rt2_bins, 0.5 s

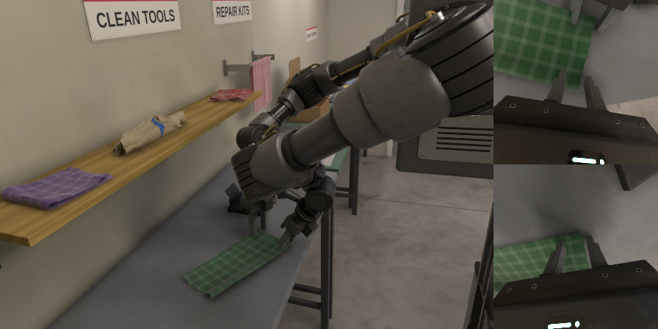R 511 -132 19, 3 7 -100, -36 -93 -8, 37. L 410 -95 22, 50 -13 -86, -33 -94 -5, 33. Base. Camera 128 759 637, 38 -84 -38, -92 -38 -8

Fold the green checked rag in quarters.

0 128 128 123 128 128 128 170 130 127 125 128 128 128 179 128 128 128
